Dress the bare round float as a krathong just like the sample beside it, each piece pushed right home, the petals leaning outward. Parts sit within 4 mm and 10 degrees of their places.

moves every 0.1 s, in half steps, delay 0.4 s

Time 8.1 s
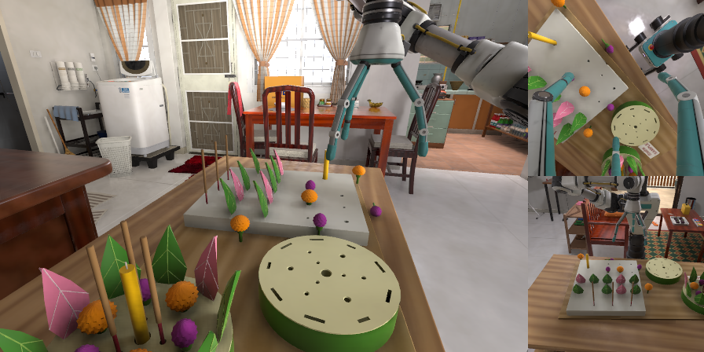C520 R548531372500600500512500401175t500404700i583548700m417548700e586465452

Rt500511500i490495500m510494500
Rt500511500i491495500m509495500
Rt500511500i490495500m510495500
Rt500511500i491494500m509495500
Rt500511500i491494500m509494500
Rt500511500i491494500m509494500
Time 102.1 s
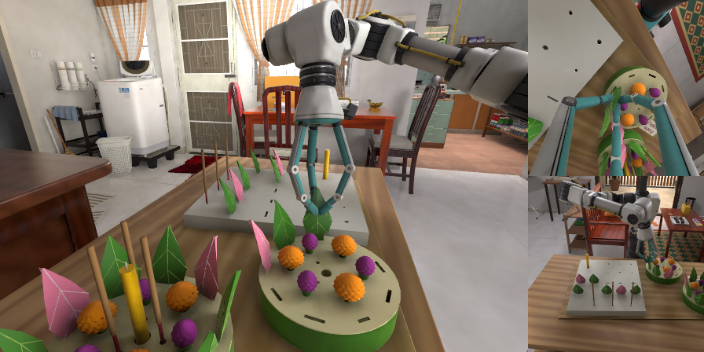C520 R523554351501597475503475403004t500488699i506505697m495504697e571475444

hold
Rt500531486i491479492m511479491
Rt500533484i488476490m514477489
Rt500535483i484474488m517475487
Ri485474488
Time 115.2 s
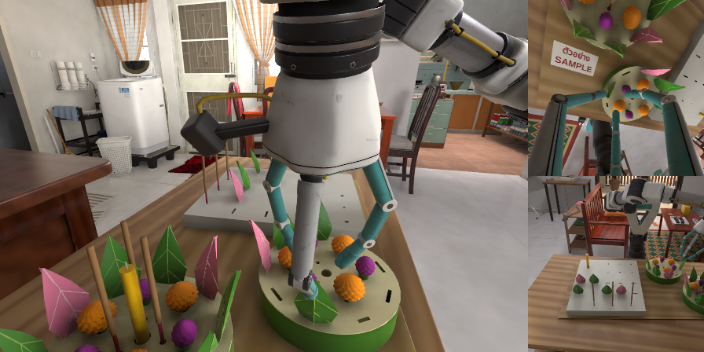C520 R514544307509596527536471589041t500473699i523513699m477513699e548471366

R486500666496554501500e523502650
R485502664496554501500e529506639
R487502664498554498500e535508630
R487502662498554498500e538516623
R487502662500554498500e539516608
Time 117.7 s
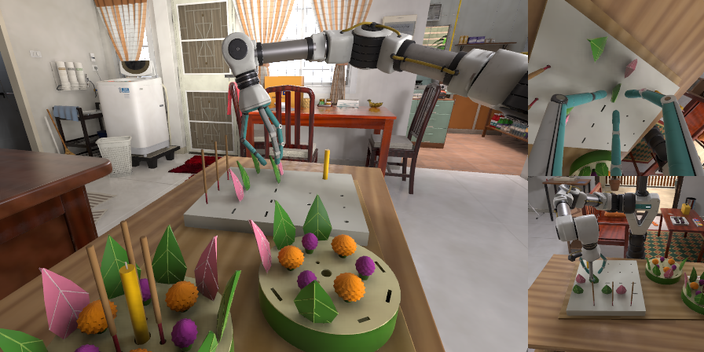C520 R506555427531595494593469483041t500473699i523513699m476514699e572480448

hold
hold
R501498496
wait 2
R507510496t500505500i496498500m504498500
R511520496500500502500
R514528497t500505500i496498500
R512524498t500505500i496498500m503498500
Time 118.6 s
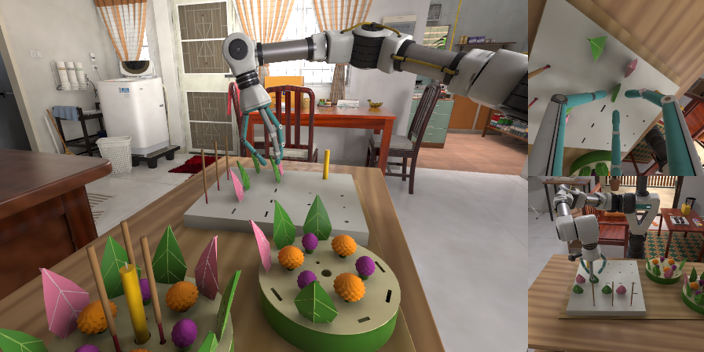C520 R506555427531595494593469483041t500473699i523513699m476514699e572480448

R508516498t500505500i496498500m503498500
Rt500505500i496498500m503498500
Rt500505500i496498500m503498500
Rt500505500i496498500m503498500
Rt500505500i496498500m503498500
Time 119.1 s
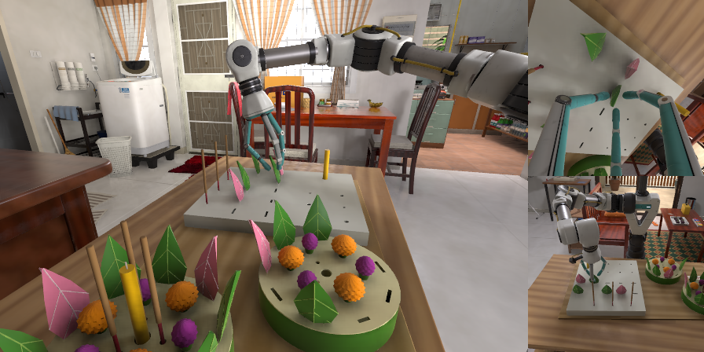C520 R508559427530595495594469483029t500480699i518510699m481511699e574482450

Rt500505500i496498500m503498500
Rt500505500i496498500m503498500
Rt500499500i501500500m503498500
Rt500501499i499498499m501500500
R504496497t500513495i485490494m514492495
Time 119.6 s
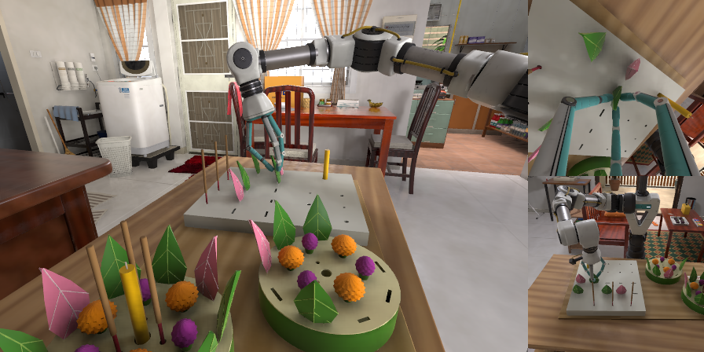C520 R508560427530595494594469483016t500488699i512508699m486508699e574482450

R504482497t500525489i471482485m526485487
R504466497t500532485i463477479m534479480
R501446494t500532485i471476482m527479483
R501432484m526478484
R498420453500496500500t500530487i474474483
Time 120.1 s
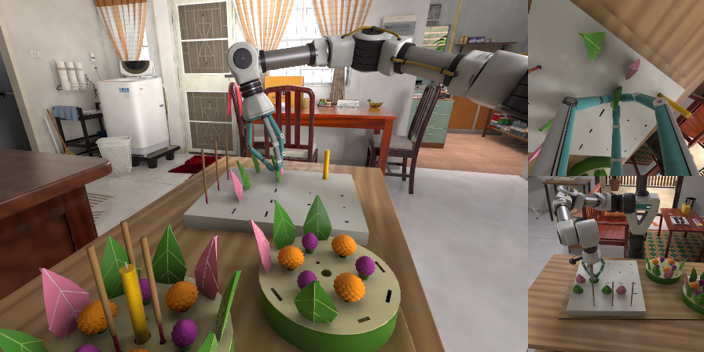C520 R508560427530595494594469483008t500490699i508507699m492507698e574482450

R497416417500490500500e480462461
R495426378500482500500i475473483e468458445
R494440352500478502500m525478484
R495454340500474502500i476472483
R494460334500474502500
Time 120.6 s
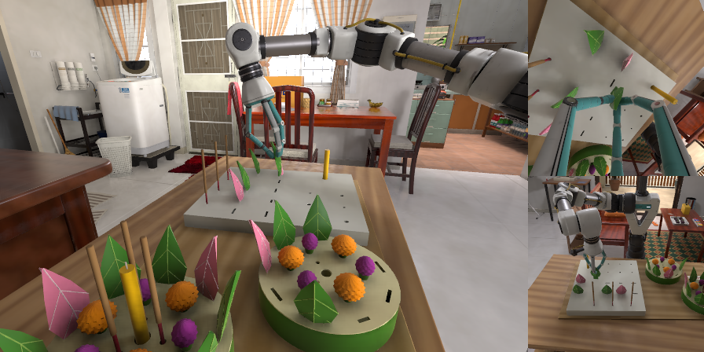C520 R508548423530595495594470484003t500491698i503507697m495506697e574478449

R495460331500472502500t500531486i477471483m524478485
R495462331500472500500
R493462332500472500500i478471483e445482393
R493464332500472500500e449482386
R493462332498472500500i479470484m523478486e451486375
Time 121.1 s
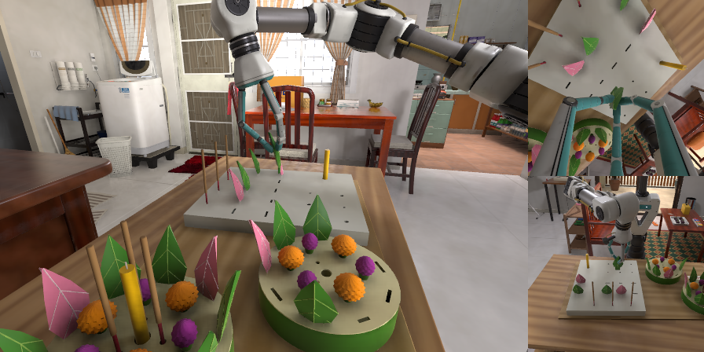C520 R506537394529596500596471499003t500491698i503507697m494505697e566470436

R495464331498472500500e456490366
R493466332500472500500e460498357
R495468331500472500500i480470483m522478486
R493480332500472500500i481469484
R494500336500472498500t500532485m521479487
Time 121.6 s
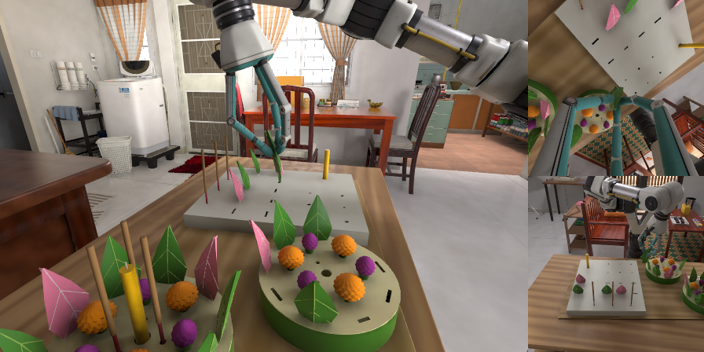C520 R505530361529596506594471518003t500490698i503507697m494505697e556466414

R497546358500474498500
R499588388500476498500i482469484m520479487
R500612433500482500500
R499610467500488500500i483468484
R501586487m519479488
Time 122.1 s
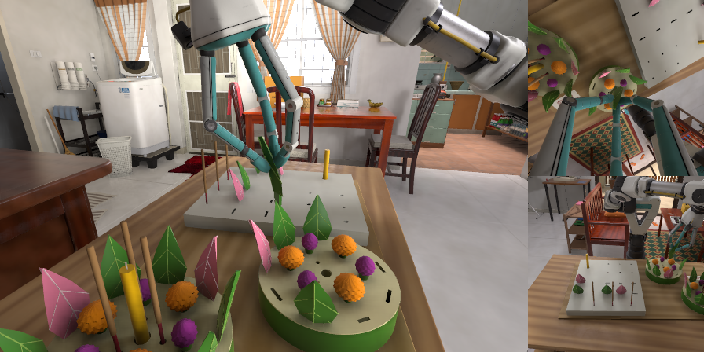C520 R503526328528595512588470536003t500490698i503506697m494504697e549467383

R503562495
R504538499i484468485m518479489
R504522499498498502500
R502510500
R502504500
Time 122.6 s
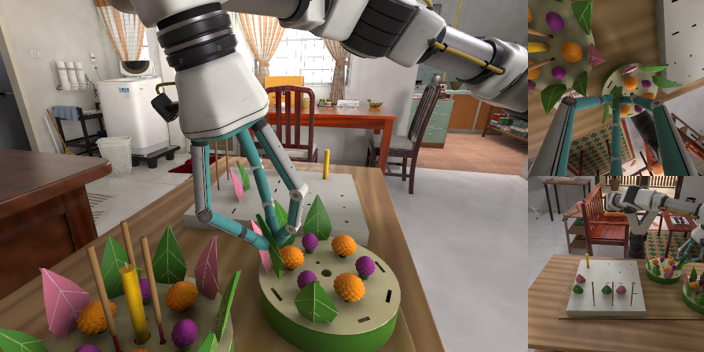C520 R502546316528595515584469545003t500489698i503505697m494504697e545478370

Ri484469485m517479488
hold
hold
Rm516478488
hold
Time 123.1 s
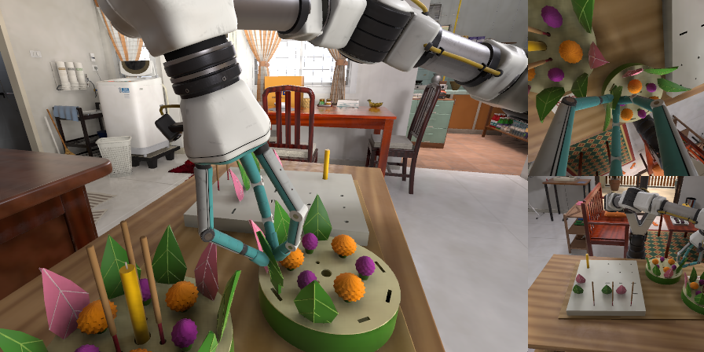C520 R502550316527595515583470546003t500489699i504505697m495503697e544480372

hold
R502500502t500534484i485470486m516477488
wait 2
R504498499
hold
Rt500535484i486471487m515477488
